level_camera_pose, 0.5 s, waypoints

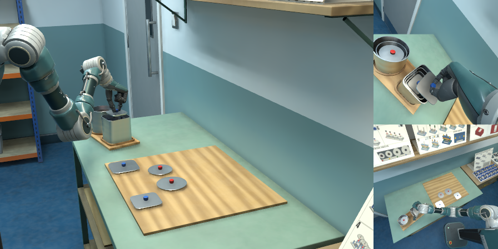R -307 526 1814, 0 100 -1, 66 1 75, 3, tips 15 35 124, 16 60 125, 7 45 63, -10 42 56, -22 41 51. Base. Camera 1510, -1 32 95, 100 2 0
R423631703500600499566501575003t500500500i500500500m500500500r500500500l500500500 B500500500

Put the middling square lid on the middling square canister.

R420633710500600500566500575000t501514496i502488496r499499500
